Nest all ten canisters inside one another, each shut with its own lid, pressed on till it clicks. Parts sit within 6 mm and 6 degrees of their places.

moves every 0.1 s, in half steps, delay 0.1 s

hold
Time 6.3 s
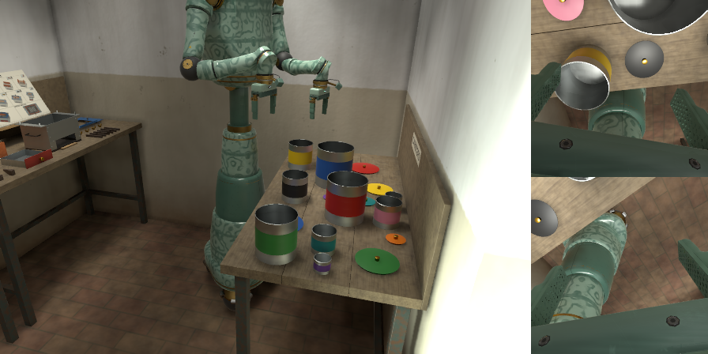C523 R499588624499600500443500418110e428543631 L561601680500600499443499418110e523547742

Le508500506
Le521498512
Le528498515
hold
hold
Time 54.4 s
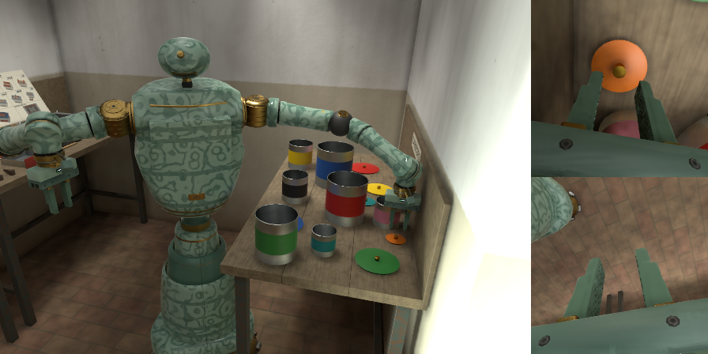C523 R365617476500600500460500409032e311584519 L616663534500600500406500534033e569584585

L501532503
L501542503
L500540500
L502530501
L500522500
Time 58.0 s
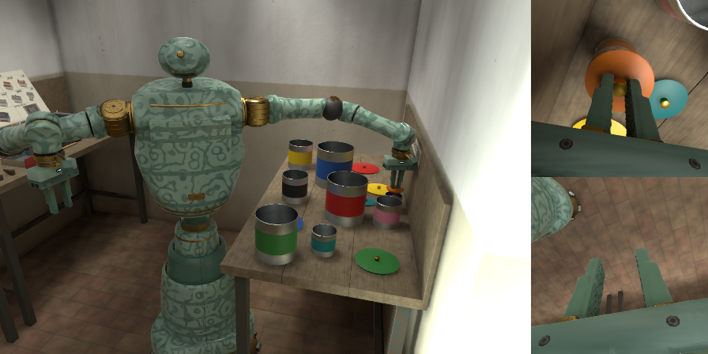C523 R365617476500600500460500409032e311584519 L631651592500600500400500500013e566578620

hold
hold
hold
L502512510
L505526518501500498500
L505530513
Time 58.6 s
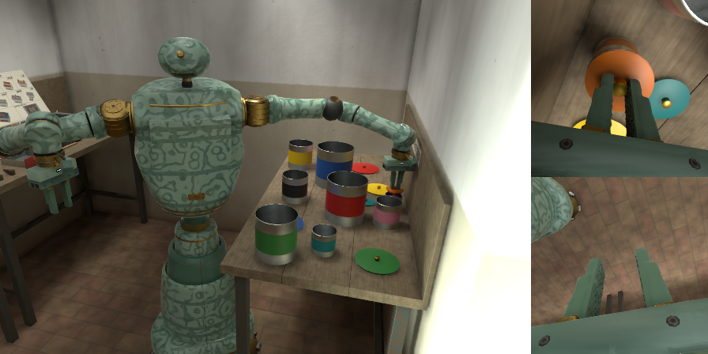C523 R365617476500600500460500409032e311584519 L631653593500600500400500500013e566578620

L500526504
L499522502
L499520502
L500520500
L500522500
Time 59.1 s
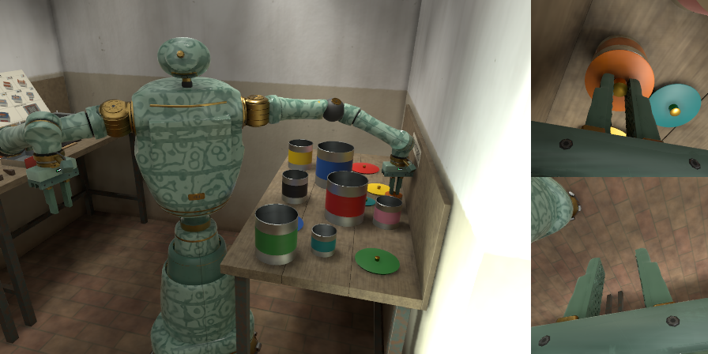C523 R365617476500600500460500409032e311584519 L631659594501600500400501500013e567579618

L500530500
L500534500
hold
hold
hold
L497500496
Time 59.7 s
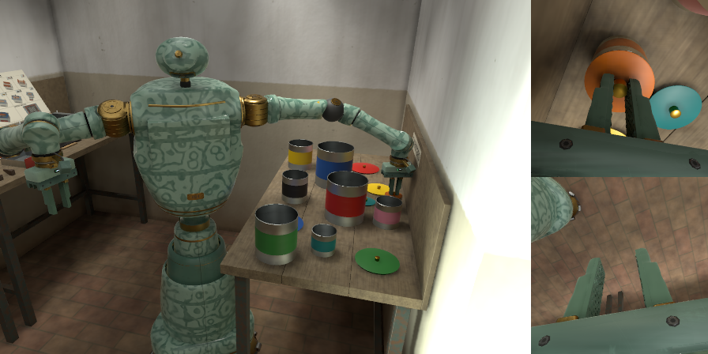C523 R364618476500600500460500409032e311584519 L631660594501600500400501500013e568579616

L496468494500500500500
L496446494
L492440494
L491446491
L496454489
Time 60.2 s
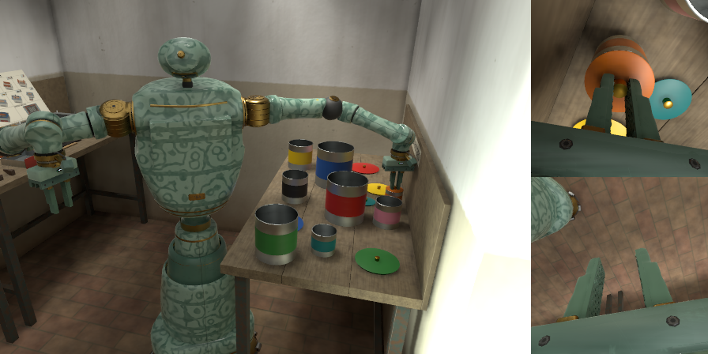C523 R365617476500600500460500409032e311584519 L630651593501600500400501500013e566578622

L496456489
L494454489
L493454488
L492456485e500502504
L490458480e499504502
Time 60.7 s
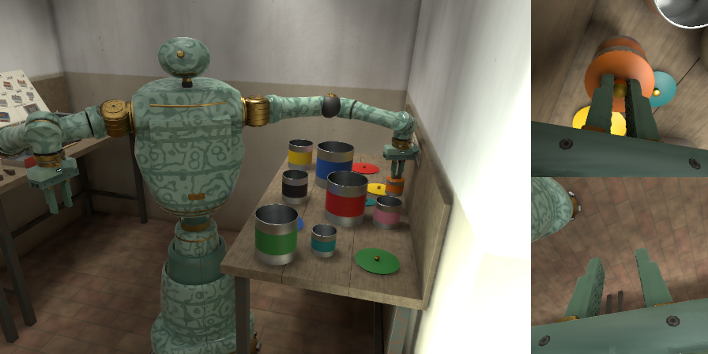C523 R365617476500600500460500409032e311584519 L629639590501600500400501500013e565576624

L486460474
L476468458
L464478439
L453490425
L446496417
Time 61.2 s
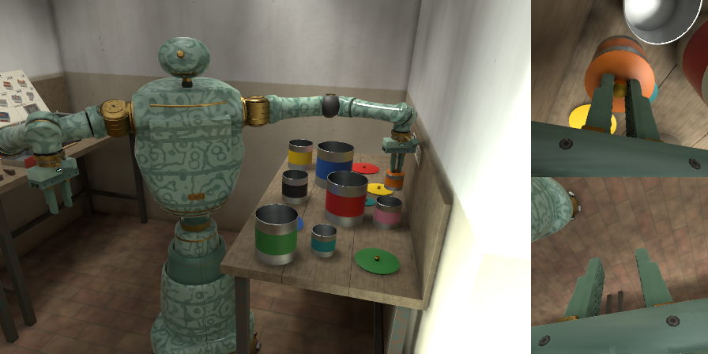C523 R365617476500600500460500409032e311584519 L624630580502600500400502500013e565576624

L442500417
L439500418
L435498421
L432498424
L427500424
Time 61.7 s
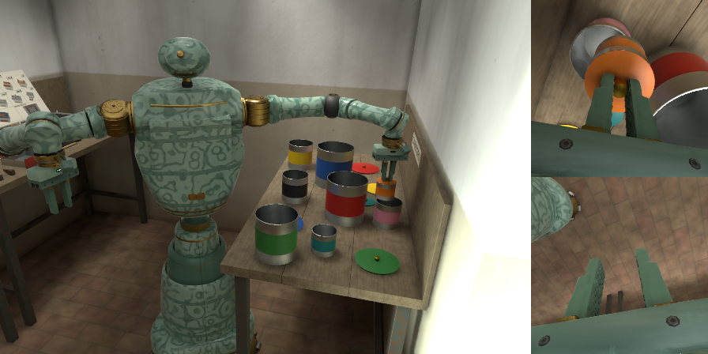C523 R365617476500600500460500409032e311584519 L608630559502600501400502500013e567576619

L422502426
L420502430
L419504433497500501500
L418506439
L416506443
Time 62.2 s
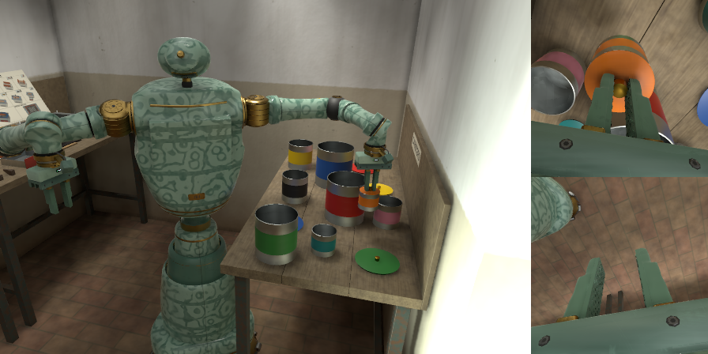C523 R365617476500600500460500409032e311584519 L585631538501600500400501500013e569576608

L413504446
L411506449
L410506451e505494447
L410506456e501494445
L424502464
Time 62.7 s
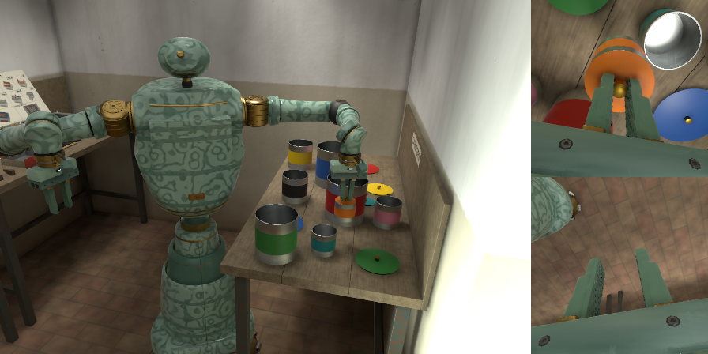C523 R365617476500600500460500409032e311584519 L562633524502600500400502500013e570576595

L442504477
L468500487
hold
hold
hold
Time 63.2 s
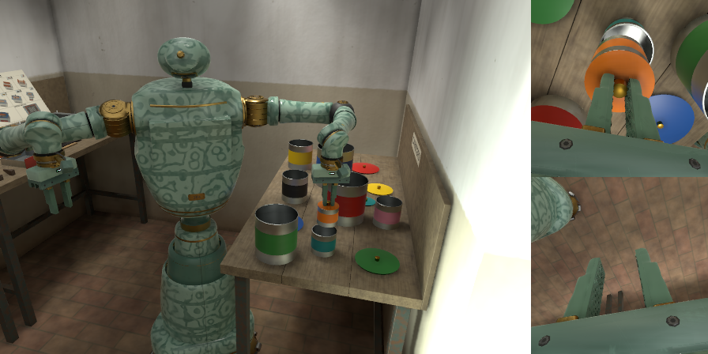C523 R365617476500600500460500409032e311584519 L551633520501600500400501500013e570576590

hold
L492512498
L486524496
L489530495
L496530498
L499528502
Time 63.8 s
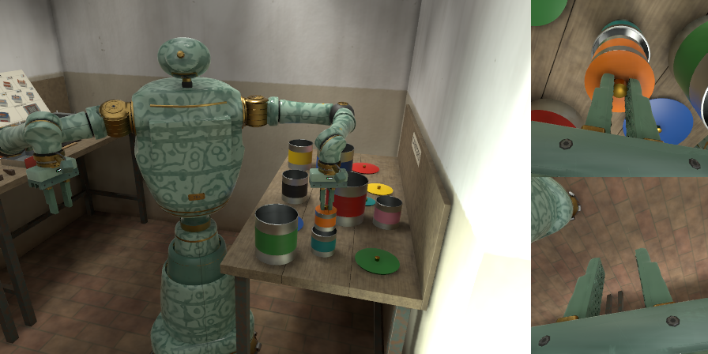C523 R365617476500600500460500409032e311584519 L549638519501600500400501500013e570577588

L501526503
L500524500
L500526500
L499528502
L499532502
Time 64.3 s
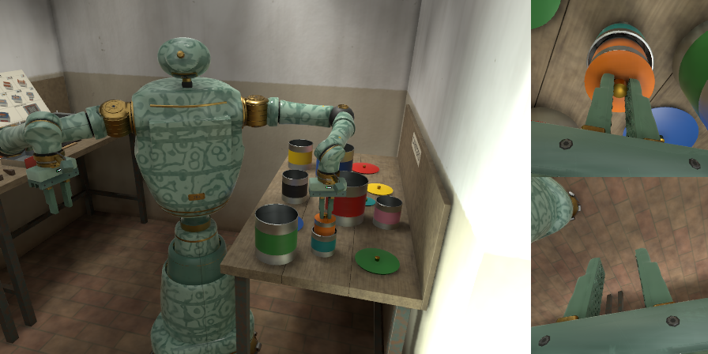C523 R365617476500600500460500409032e311584519 L550645519501600500400501500013e570580588

L500534500
L500534500
L500534500
L499532502
L499528502
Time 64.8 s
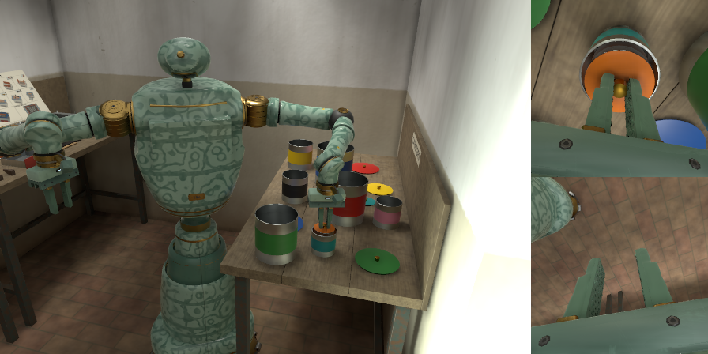C523 R365617476500600500460500409032e311584519 L549656519501600500400501500013e570583586

L499522502
L500512500
hold
hold
hold
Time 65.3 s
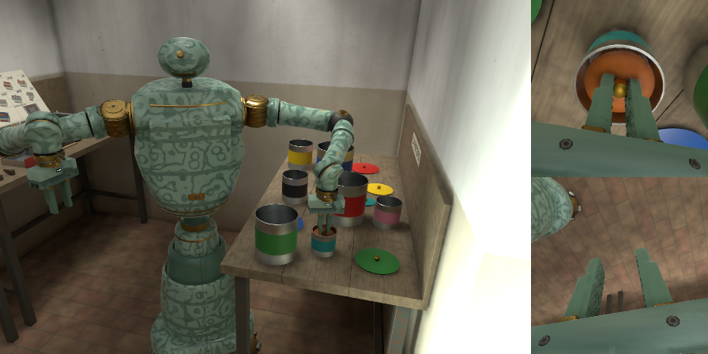C523 R365617476500600500460500409032e311584519 L549659519501600500400501500013e569584586

L501498503
L501496503
L500496500
L501496498500500500510
L501498498500500500507
L500496500
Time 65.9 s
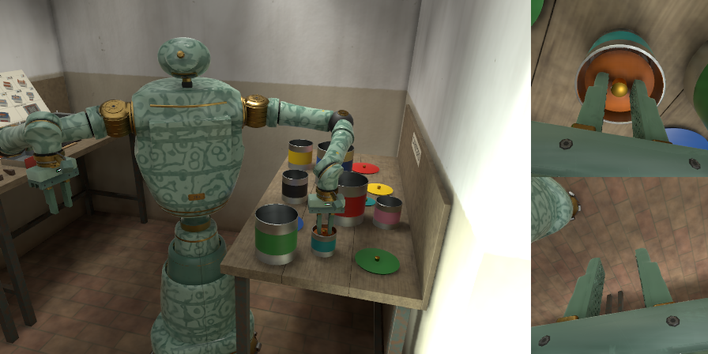C523 R365617476500600500460500409032e311584519 L550659519501600500400501500020e569584586

L499478502
L502454505500500500513
L511434519
L522424537
L535426556
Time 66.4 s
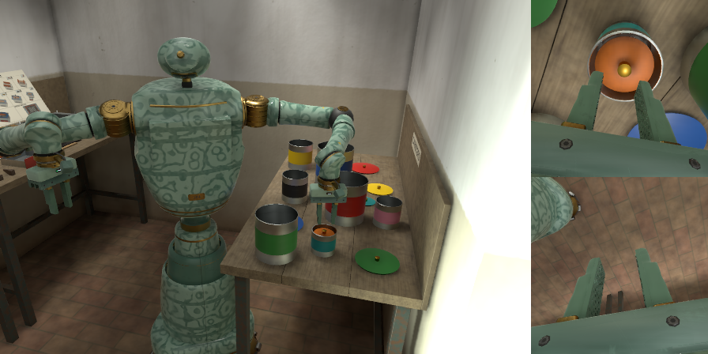C523 R365617476500600500460500409032e311584519 L551648521501600500400501500033e570581589

L546434572
L549440580502500501500
L550444583
L553448585
L555454585
